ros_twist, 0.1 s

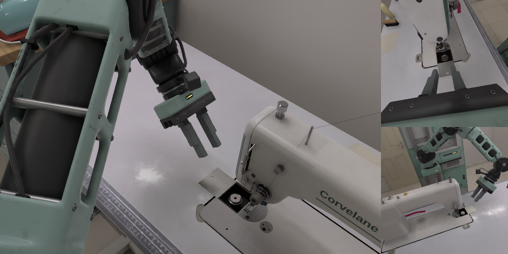R 701 75 83, 0 -71 -71, -100 0 0, 30. Camera 287 -245 628, 54 48 -69, 70 -72 5

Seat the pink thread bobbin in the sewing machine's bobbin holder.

twist: {linear: {x: 0.000, y: 0.000, z: 0.000}, angular: {x: 0.00, y: 0.00, z: 0.00}}
gripper: {position: 0.031}
